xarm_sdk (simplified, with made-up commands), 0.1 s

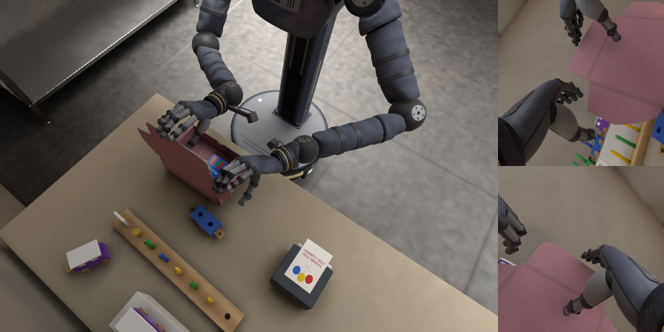R 651 71 246, 95 2 -31, 31 0 95, 96, tips 15 -12 123, 21 104 125, 4 106 125, -12 107 122, -27 101 104. L 662 241 199, 92 1 -39, -31 62 -72, 70, tips 15 -4 125, 21 -89 125, 4 -89 125, -12 -89 122, -27 -90 109. Base. Camera 863 446 898, -37 -27 -89, -61 79 1
right.set_servo_cartesian([651.3, 70.5, 245.5, 108.3, 0.0, 90.9])
right.set_gripper_position(850)
right.move_thumb(14.9, -12.4, 122.6)
right.move_index(21.3, 104.3, 124.7)
right.move_middle(4.1, 106.1, 125.5)
right.move_ring(-12.2, 107.3, 121.9)
right.move_little(-27.4, 101.0, 104.0)
left.set_servo_cartesian([662.4, 240.7, 198.7, -118.4, 35.4, -106.4])
left.set_gripper_position(617)
left.move_thumb(15.1, -4.3, 124.6)
left.move_index(21.1, -88.9, 125.5)
left.move_middle(3.9, -89.1, 125.2)
left.move_ring(-12.3, -89.4, 121.6)
left.move_little(-27.1, -90.5, 108.8)
base.move(0.0, 0.0, 0.0)

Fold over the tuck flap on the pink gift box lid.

right.set_servo_cartesian([658.8, 67.9, 228.7, 107.9, -0.2, 91.4])
right.move_thumb(14.8, -12.7, 123.5)
right.move_index(21.3, 105.1, 125.0)
right.move_middle(3.7, 106.0, 125.2)
right.move_ring(-12.3, 106.6, 121.8)
right.move_little(-28.3, 104.2, 101.9)
left.set_servo_cartesian([662.5, 240.6, 198.7, -118.3, 35.3, -106.4])
left.set_gripper_position(619)
left.move_thumb(15.1, -4.0, 124.6)
left.move_index(21.1, -88.2, 125.5)
left.move_middle(3.9, -88.6, 125.2)
left.move_ring(-12.3, -88.7, 121.6)
left.move_little(-27.4, -91.2, 108.9)
base.move(0.2, 0.0, 0.0)
